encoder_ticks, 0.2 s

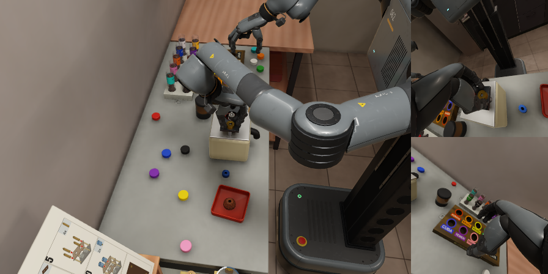R joints 43 100 -66 140 38 -51 79, 491 -261 996, 1 0 -100, 100 -1 1, 73, tips 17 2 123, 28 91 125, 6 91 125, -13 40 67. L joints 77 50 -75 89 125 -87 -95, 507 95 979, 0 2 -100, 84 54 1, 25, tips 16 -25 124, 25 -66 125, 6 -66 124, -13 -42 58. Torso joints 702. Base. Camera 472 717 1642, 12 -64 -76, -99 -16 -2
2538,3180,1301,3646,2477,1471,2942,73,17,2,123,28,91,125,6,91,125,-13,40,67,2924,2617,1192,3065,3470,1060,963,25,16,-25,124,25,-66,125,6,-66,124,-13,-42,58,702,0,0,2048

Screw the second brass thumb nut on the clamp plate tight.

2538,3181,1301,3646,2476,1473,2942,73,17,2,124,28,91,125,6,92,125,-13,40,67,2905,2727,1183,3180,3474,1265,1202,25,16,-25,124,25,-68,125,6,-66,124,-13,-41,61,702,0,0,2048
